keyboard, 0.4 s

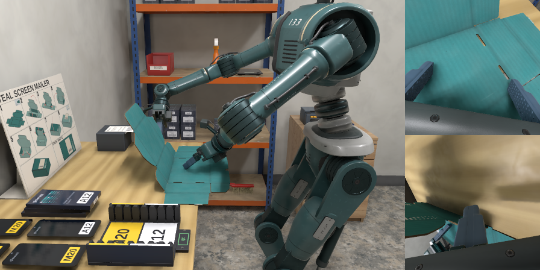R -171 417 1282, -1 71 -70, 2 70 71, 0. L -15 453 1132, -56 66 50, 66 -2 75, 110. Base. Camera 1252, 0 30 95, 100 0 0

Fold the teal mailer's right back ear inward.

R> d26 f26 s17
